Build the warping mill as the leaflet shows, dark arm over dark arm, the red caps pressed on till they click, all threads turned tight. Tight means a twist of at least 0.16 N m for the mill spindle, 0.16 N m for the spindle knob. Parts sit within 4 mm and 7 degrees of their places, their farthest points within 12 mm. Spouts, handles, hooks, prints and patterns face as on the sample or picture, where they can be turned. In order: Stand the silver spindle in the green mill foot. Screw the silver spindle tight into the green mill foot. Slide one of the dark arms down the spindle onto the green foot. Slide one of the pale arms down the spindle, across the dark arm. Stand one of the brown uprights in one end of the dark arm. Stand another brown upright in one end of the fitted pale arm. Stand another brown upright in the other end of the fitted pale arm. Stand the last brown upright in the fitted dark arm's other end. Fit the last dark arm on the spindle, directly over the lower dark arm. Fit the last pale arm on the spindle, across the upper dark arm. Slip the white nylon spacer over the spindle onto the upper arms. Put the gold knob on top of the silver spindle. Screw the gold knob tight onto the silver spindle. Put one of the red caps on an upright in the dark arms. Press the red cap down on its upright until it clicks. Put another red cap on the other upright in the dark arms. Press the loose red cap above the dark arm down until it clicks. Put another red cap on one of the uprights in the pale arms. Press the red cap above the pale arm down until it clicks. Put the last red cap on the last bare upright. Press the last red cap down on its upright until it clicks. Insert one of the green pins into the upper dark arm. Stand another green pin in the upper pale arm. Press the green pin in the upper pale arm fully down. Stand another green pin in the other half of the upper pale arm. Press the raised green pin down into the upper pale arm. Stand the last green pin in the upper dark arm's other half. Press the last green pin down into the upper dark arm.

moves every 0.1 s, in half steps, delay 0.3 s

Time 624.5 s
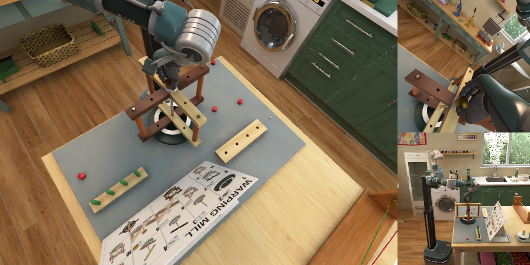C565 R490613343505600493441508580021t515528624i521563626m504565626r488558622l472560609e433545354

R506498506500608500500t502521493m501493497e428500511
R506498506500608498500
R506498504500608498500e419496521
R506498504500608500500
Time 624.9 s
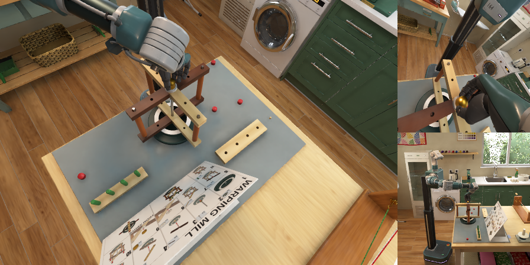C565 R490613344498600492517509598021t515528624i521563626m504564626r488558622l472560609e421546355

R506498502500608500500e435480525
R506498502500604498500t503523492e449464524
R506498502500592498500t503526491i499485495m500492497
R506498502500578498500t504529489i499483494m500491496e481460515
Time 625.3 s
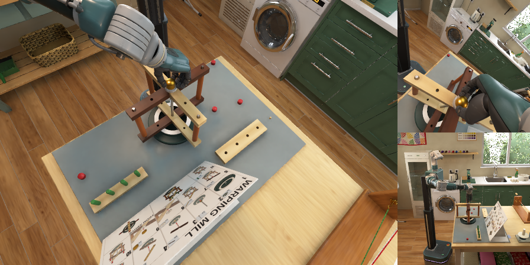C565 R491613345492600496583509555021t515528624i521563626m504564625r488558622l472560609e405544359

R506498502500572500500t504530488i499482493
R506498502500570500500t504529489i499483493e494480506
R504498502500568500500i499483494e490514502
R504498500500568500500t504530488
